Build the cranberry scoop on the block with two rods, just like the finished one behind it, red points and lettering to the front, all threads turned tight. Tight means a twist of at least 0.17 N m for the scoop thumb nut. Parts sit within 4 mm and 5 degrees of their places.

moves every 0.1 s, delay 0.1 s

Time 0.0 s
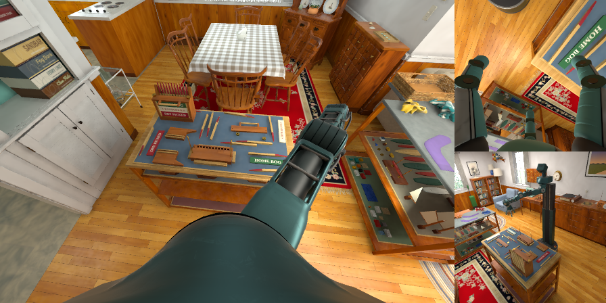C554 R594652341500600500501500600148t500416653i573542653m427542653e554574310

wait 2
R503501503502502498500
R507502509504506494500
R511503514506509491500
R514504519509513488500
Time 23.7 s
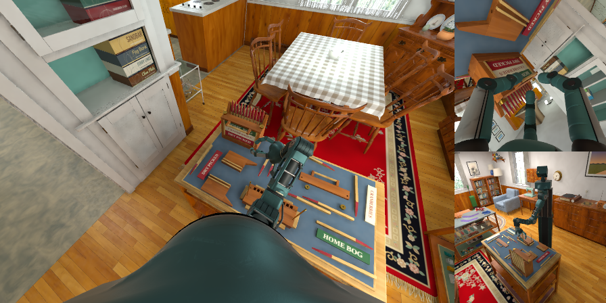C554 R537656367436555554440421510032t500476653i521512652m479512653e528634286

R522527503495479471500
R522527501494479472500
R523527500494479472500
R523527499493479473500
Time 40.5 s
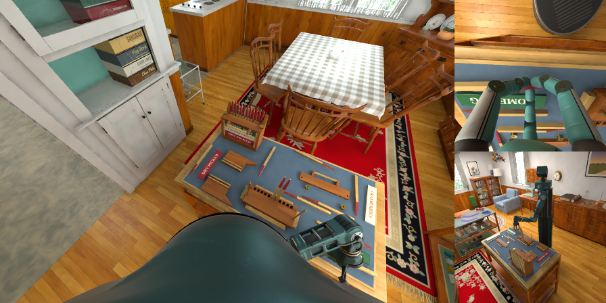C554 R602692264500600508447493584009t500490651i509505650m485509653e531644254

R491473520527513500500i494499497
R489473521529513500500t499504497i494500497
R489472522529513500500t499504498i494500498m514491492
R488471522529514501500t499504498i494500498
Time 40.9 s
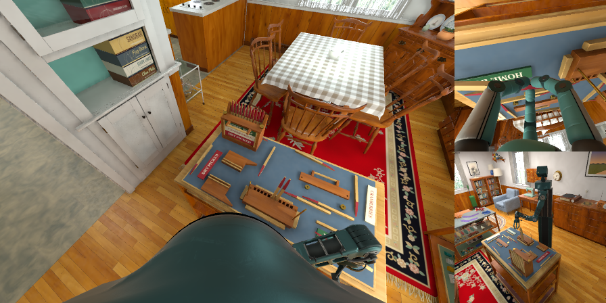C554 R598680274506589546463459583009t500490651i509505650m485509653e527646250

R488469522529514502500t500506497i493496496m513492493
R487468521528513502500
R486467521528513503500
R484466521529514505500
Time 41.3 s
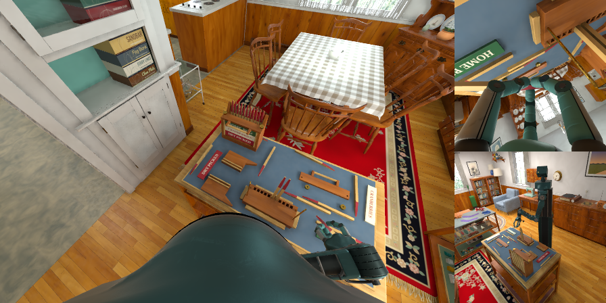C554 R593666284517563576480427565008t500490651i508505650m485509653e521648246

R483464521529514506500
R482462520528513508500
R481461520527512511500
R480465520526511514500
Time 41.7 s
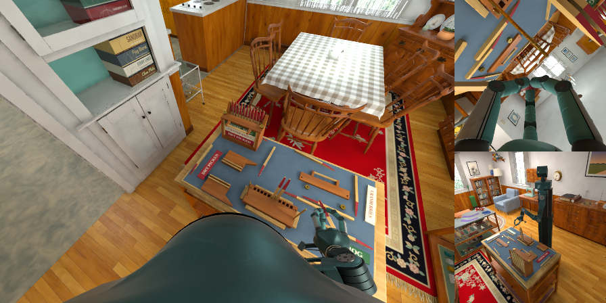C554 R586649294530530591499405531008t500491651i508505650m484509653e511649245

R479470521525510517500
R478480521524510519500
R476491521522509520500
R473501518520509522500
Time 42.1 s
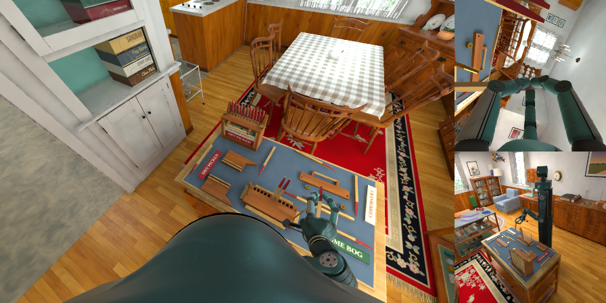C554 R577637303541506591527404494008t500491651i508505650m484509653e499650244

R472508515517509521500
R477514516511506515500
R485518518505502507500
R492516514
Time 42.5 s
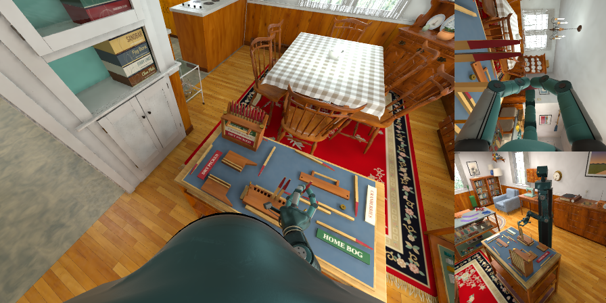C554 R567641310550499586548417471008t500491651i508505650m484509653e486649241

R496511509500500501500
hold
R499501501
hold
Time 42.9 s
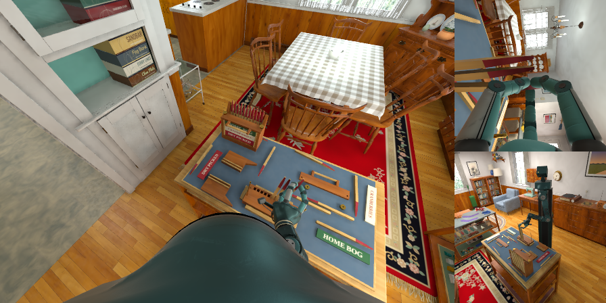C554 R565645313551499586550418470008t500491651i508505650m484509653e484649239

R500500500
hold
hold
R500502501500502500500
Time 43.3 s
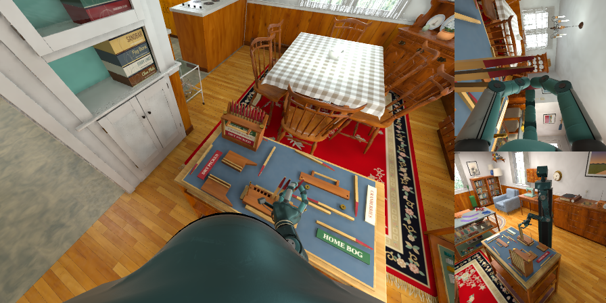C554 R565645313550499586549418470008t500491651i508505650m484509653e484649239

R499504501500503499500
R498505501499503499500
R499504500499503500500
hold
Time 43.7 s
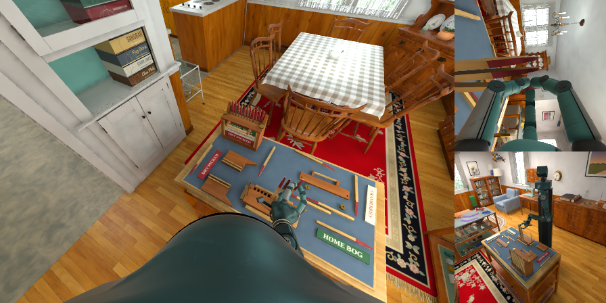C554 R565647314554500584547418469008t500491651i508505650m484509653e482648238

R500501500500501500500
hold
hold
hold
R499502500
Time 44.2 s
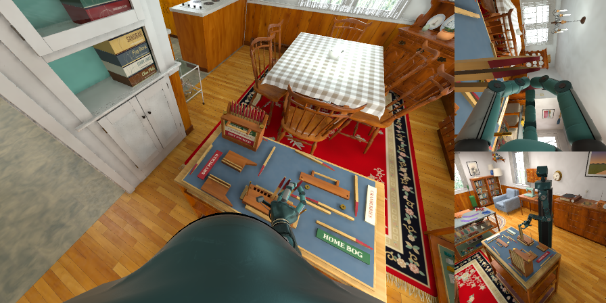C554 R565647314555500583547418468008t500491651i508505650m484509653e481648237

R498505501500501500500
R498507501
R498507501499500499500
R498509501
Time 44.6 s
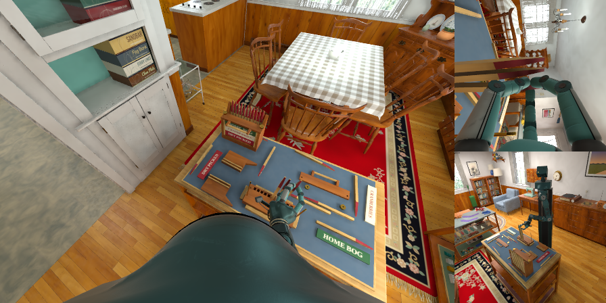C554 R564649314556500583546417469008t500491651i508505650m484509653e480648236

R497510502499500498500
R496510502499500498500
R496510502499500498500
R498507501
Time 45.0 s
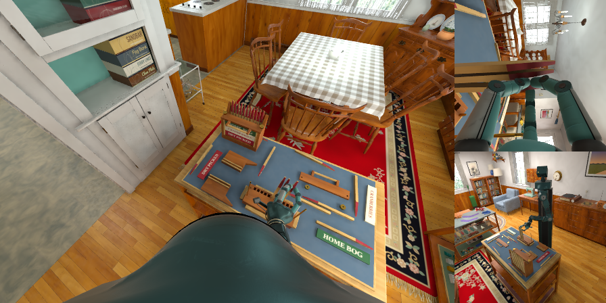C554 R563654315556499583544415470008t500491651i508505650m484509653e479647235

hold
hold
hold
R501500499t500503498i496498498m512493494
Rt500497500i502501500m506496496
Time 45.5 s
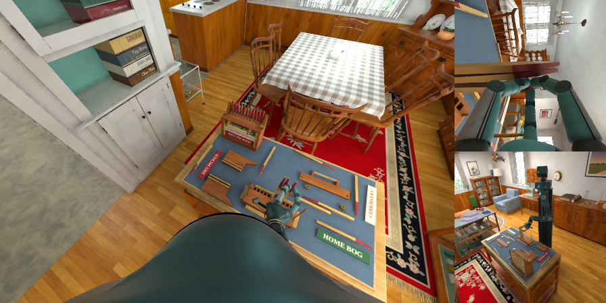C554 R563654315556499583544415470008t500491651i508505650m484509653e479647235

R501500499t500491501i508505502m500500498
R501500498t500489502i510506503m497502500
R496497492t500490502i510506503m497502500
R489493486499498499500t500492501
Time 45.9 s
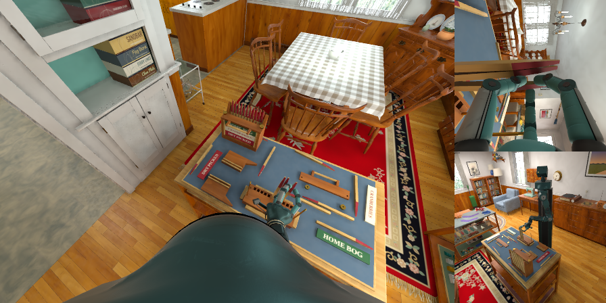C554 R562654313556499583544415470023t500481652i517510652m482510653e477647235

R481485487498493494500t500491501i505503500m496502500
R475477492497487489500t500495500i503501500
R475472503497481485500t500499500m498501500
R478470513496476482500t500502500
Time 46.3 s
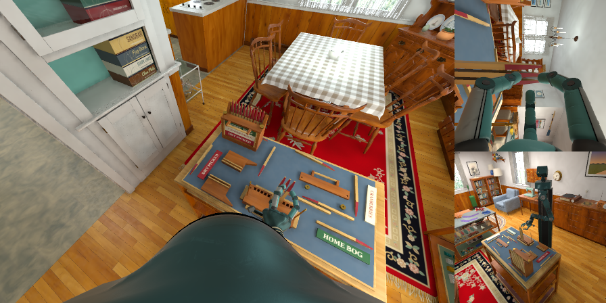C554 R553645310539496592536409481034t500473653i521512653m479512653e475646237

R482473520495474481500
R484477525495474481500
R485480530495474480500
R485483534495474479500
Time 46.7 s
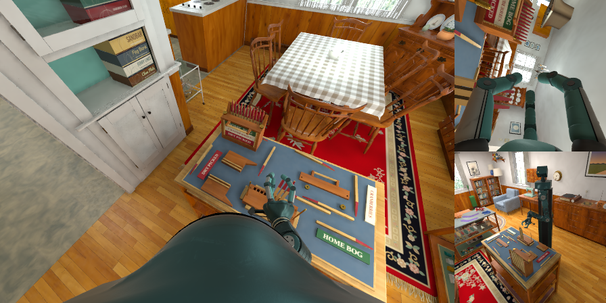C554 R543635321501498600511401498033t500475653i521512653m479512653e491650241

R485487538495475479500
R485490540494477479500
R485496542494478477500
R486501543493478477500
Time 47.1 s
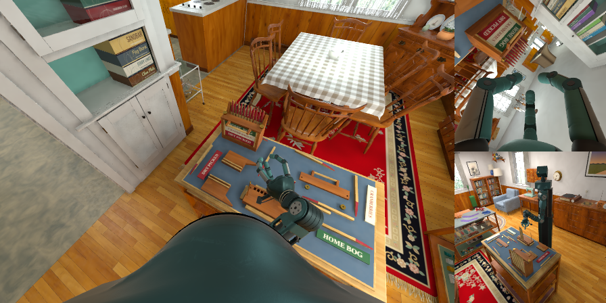C554 R536631338467512594478403504033t500475653i521512653m479512653e511649253

R488509542493478477500
R491516541492479476500
R494522538491480476500
R498527534491480476500
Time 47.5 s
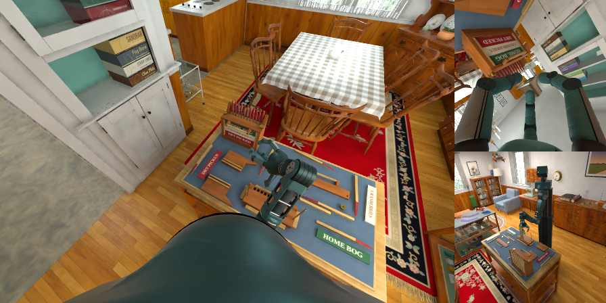C554 R531638355447537576444417502033t500475653i521512653m479512653e521643271

R502531528490481476500
R506534523489482476500
R510536517489482475500
R514537511489482475500
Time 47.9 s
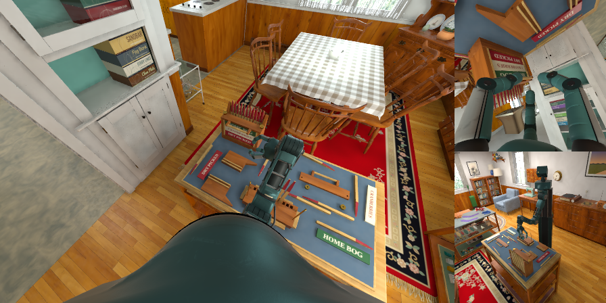C554 R534653365447567552419442493033t500475653i521512653m479512653e522637284

R517537506489482475500
R519537503488482475500
R520537501488482475500
R520537500488483476500
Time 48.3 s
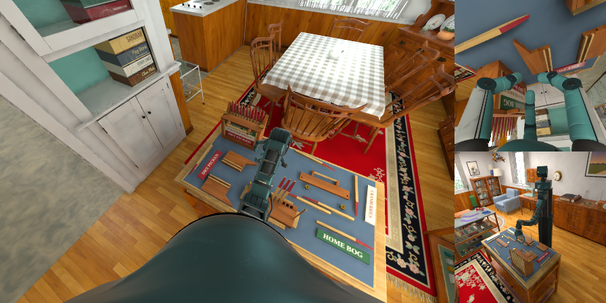C554 R542670366465591525407471476033t500475653i521512653m479512653e520634291

R519537499489483476500
R518536497489483477500
R513535497492488483500
R508532498496493491500
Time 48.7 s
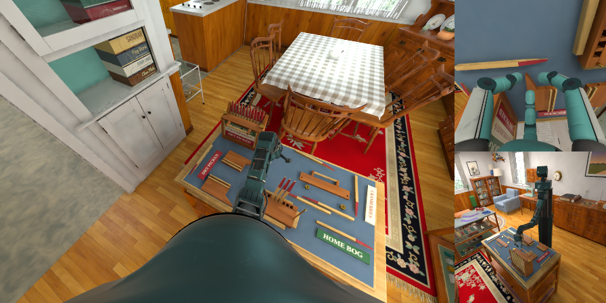C554 R550686365492600504410494456033t500475653i521512653m479512653e517633293

R503524499499497496500
R501515499
R500507499
R500502499500500500500
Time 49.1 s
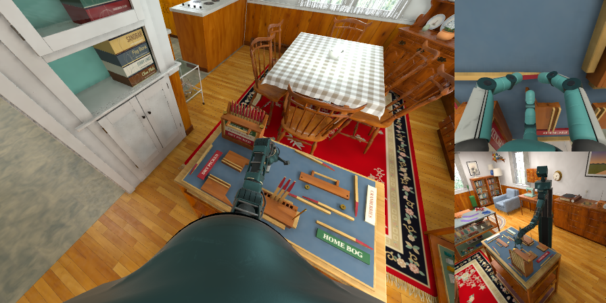C554 R551693365495600503411497454033t500475653i521512653m479512653e517633293

hold
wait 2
R500508500
R500515500
R500517500
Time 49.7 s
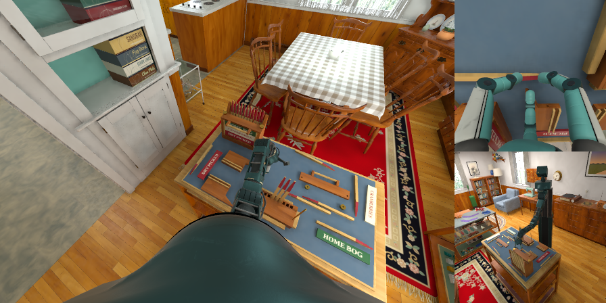C554 R551696365495600503411497454033t500475653i521512653m479512653e517633293

R500515501
R500509501
hold
R499502500t500505500i496497500m505497500
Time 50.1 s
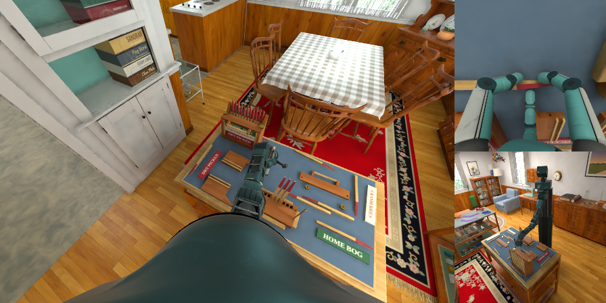C554 R551700365496600503411497454032t500476652i521512652m479512653e517633294

hold
R499502500500500500500t500506500
Rt500505500i495497500m505497500
Rt500505500i495497500m505497500
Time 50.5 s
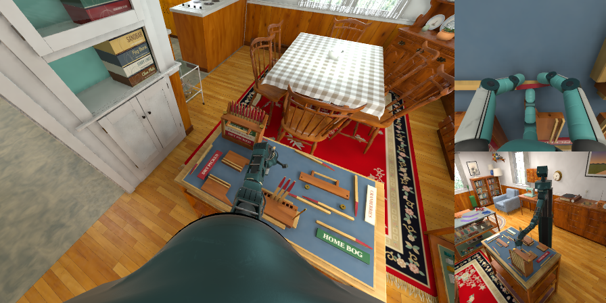C554 R551700365496600502411498454024t500481653i519511653m484510653e517633294

Rt500505500i495497500m505497500
Rt500506499i494496499m500500499
Rt500501499i493496499m500500499
hold
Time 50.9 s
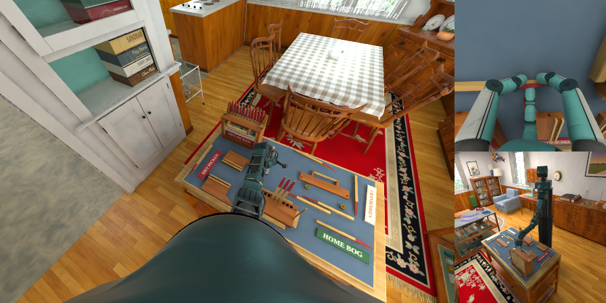C554 R551700365496600502411497454019t500486653i518511654m485509653e517633294

Ri493496499
Ri492496498
Ri493496499
hold
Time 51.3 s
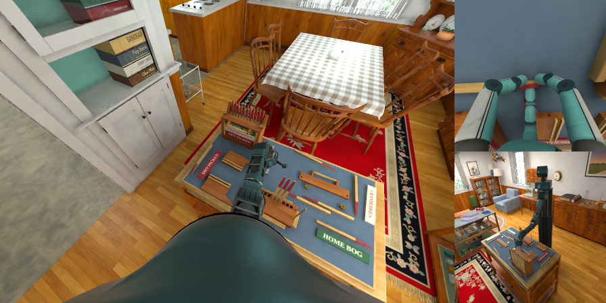C554 R551700365496600502411497454017t500485652i515508654m484509653e517633294

Rt500502499i495497497m504498498
Rt500505498i491495495m509495496
Rt500508496i488493492m512493493
Ri490494494m513493493
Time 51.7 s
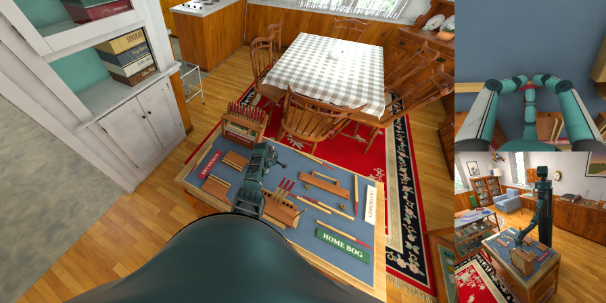C554 R551700365496600502411497454012t500487651i511507652m485509653e517633294

Ri491495495
Rm512493494
hold
hold
R501491500500501500500
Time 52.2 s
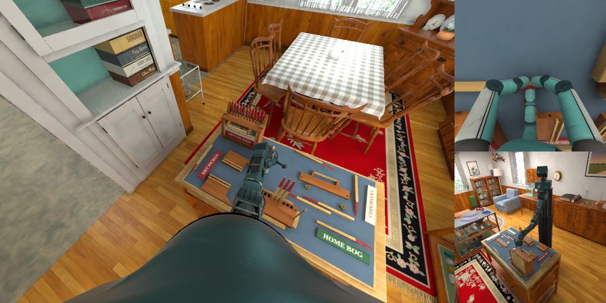C554 R551701365496600503411497454010t500489650i509505651m485509652e517633293

R502481499501503501500
R507473496505509504500
R512470492508515507500
R517469489510521510500
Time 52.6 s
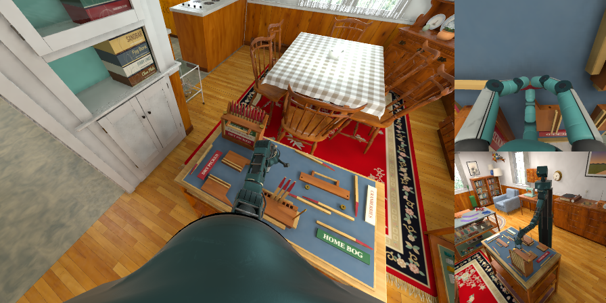C554 R553692364492599508407496462009t500489650i509505651m485509652e518635290

R520470487512525512500
R521472485513527513500
R522473485513527514500
R522473484513526515500
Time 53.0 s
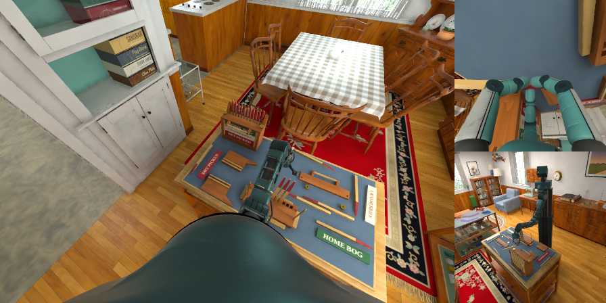C554 R561679359482593532402482497009t500489650i509505651m485509653e523637283

R523474484512525516500
R524476484512524517500
R524477483513524518500
R523477482513523518500
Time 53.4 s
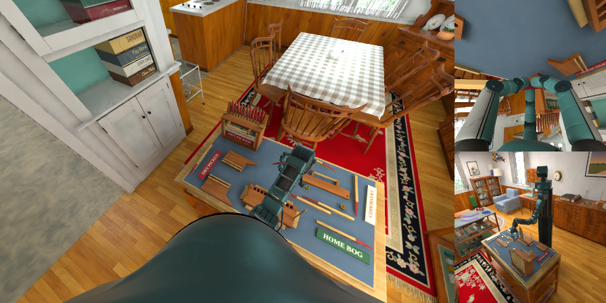C554 R571667353478579556414457527009t500489650i509505650m485509653e530638277

R521477482513523518500
R518477482513523519500
R516478481513523519500
R513478479513523518500
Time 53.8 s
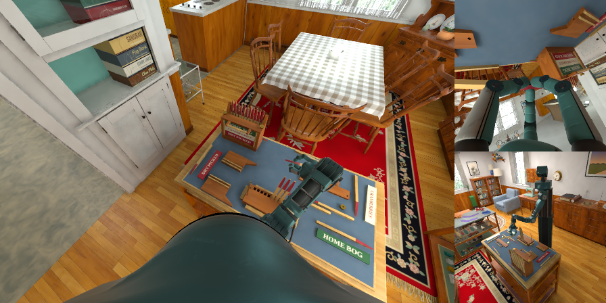C554 R580657345482560578443429541009t500489650i509505650m485509653e534639270

R510479477513523518500
R505481476514522519500
R501483475515522519500
R497486474515522518500
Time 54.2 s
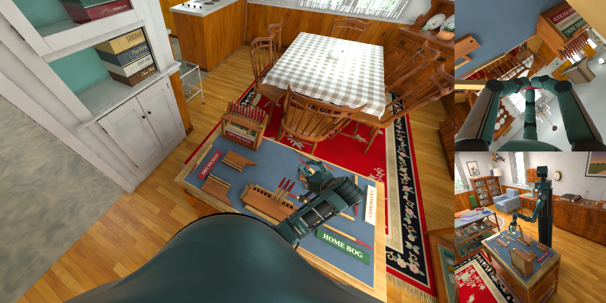C554 R584647336498539592480410538009t500489650i509505650m485509653e531643261

R493488474516522518500
R489489472517522518500
R487490469517521518500
R486492467518520518500
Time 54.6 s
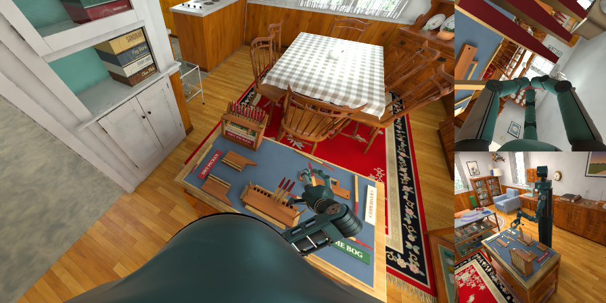C554 R581641324522519596515402516009t500489650i509505650m485509653e517648250

R484494467518520518500
R481496468519519518500
R480499474518517517500
R482508490513513512500
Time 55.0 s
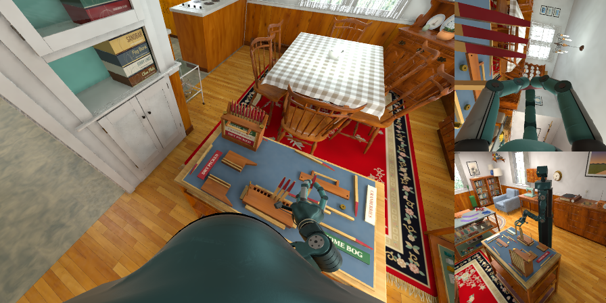C554 R575639309546503589541411482009t500489650i509505650m485509653e494650243

R485516506508507507500
R490516511
R496511508
R499506504500500500500
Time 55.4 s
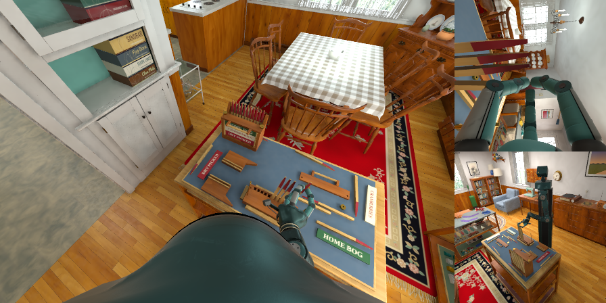C554 R570644310554499584547417468009t500489650i509505650m485509653e485649240

hold
hold
hold
hold
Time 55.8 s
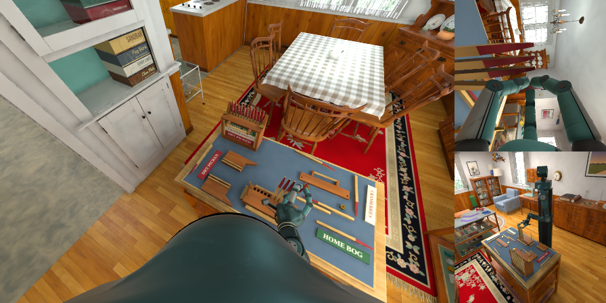C554 R569645311555499584547417468009t500489650i509505650m485509653e485649240

hold
R500503501498501500500
R500505502496503501500
R500504501
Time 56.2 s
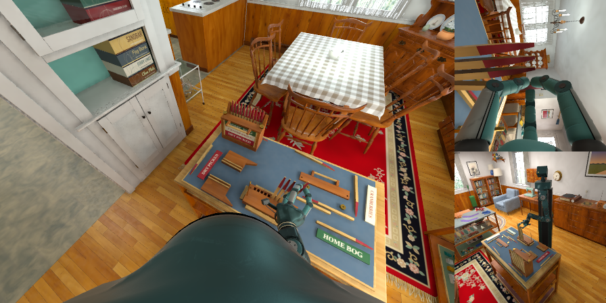C554 R569646311555501583546417470009t500489650i509505650m485509653e484649239

hold
hold
hold
R499504501
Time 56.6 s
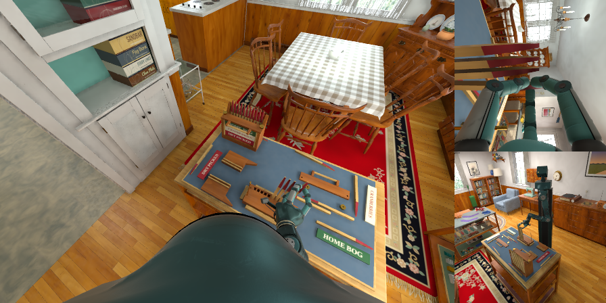C554 R569646311557502582546417470009t500489650i509505650m485509653e484649239

R498508501
R497510501499500499500
R497511501499500498500
R496513502499500498500
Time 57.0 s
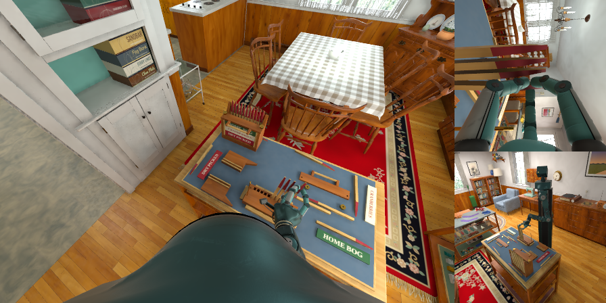C554 R568650312557502582545416471009t500489650i508505650m485509653e483648238

R496512503499500498500
R497507502499500498500
hold
hold
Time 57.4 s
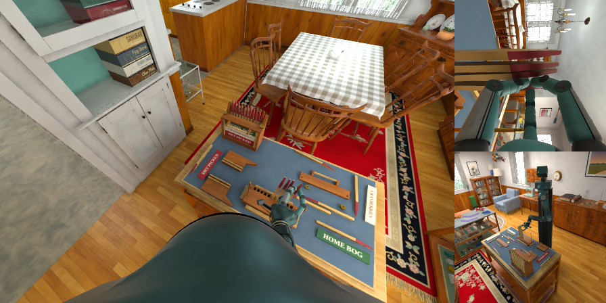C554 R567654313557501582543414472009t500489650i508505650m485509653e481648237

hold
R501500499t500502499i494497497m511494495
Rt500497501i501500499m506497497
R501500499t500491502i508504501m499500499
R501500498t500490502i510506502m497502500
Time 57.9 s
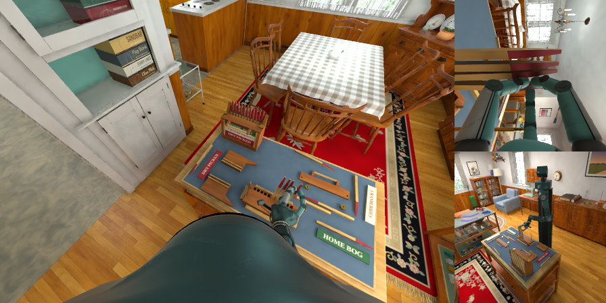C554 R567654312557501582543414472013t500486651i510506650m484509653e481648237

R496498493t500491502i510506503
R489496487t500493501
R478496482499500502500t500492501i504503500m496502500
R467496481499500503500t500495501i502501500
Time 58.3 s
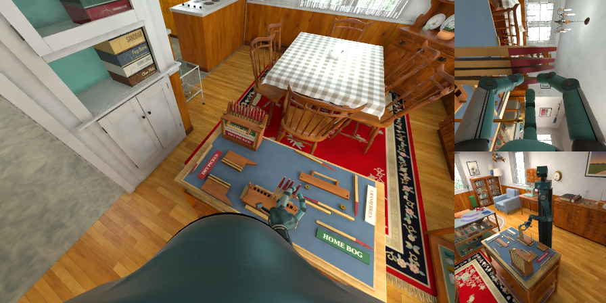C554 R562653307557503582544415472030t500476653i520511653m481511653e474646237

R459497484499500504500t500499500
R456499488499500505500t500502500
R464500491499500505500
R476500494500500504500
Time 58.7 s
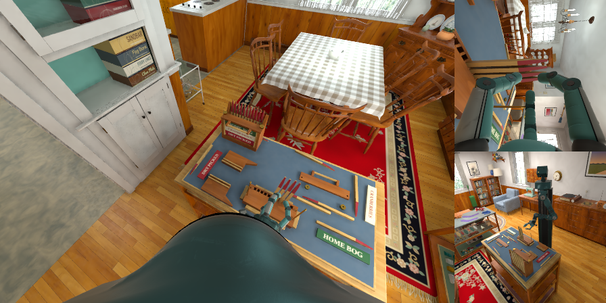C554 R546652301557508582550418474033t500475653i521512653m479512653e458638235

R489500498
R497500500
hold
hold
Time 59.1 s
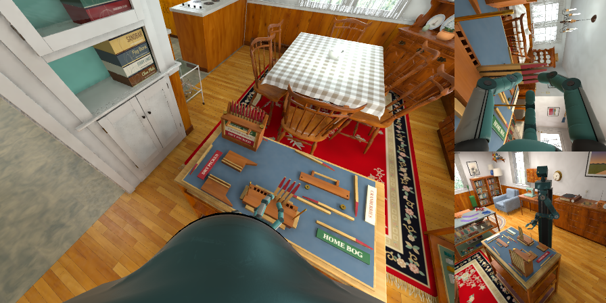C554 R542652301556509582551419473032t500475653i521512653m479512653e455636234

hold
hold
hold
hold
